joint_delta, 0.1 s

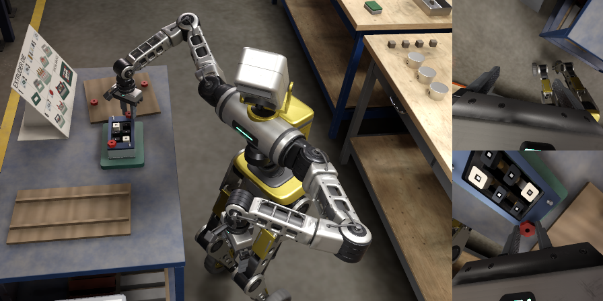R joints 53 119 -69 116 -80 72 158, 226 -516 102, 0 0 -100, 36 -93 0, 31. L joints 105 63 -92 122 102 -96 41, 360 241 182, 1 0 -100, -32 -95 -1, 110. Torso joints 413. Base. Camera 909 744 1320, -49 -51 -71, -76 65 6

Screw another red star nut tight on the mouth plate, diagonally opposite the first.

R501497496501496497414513 L500501500500500500500500 B500500500
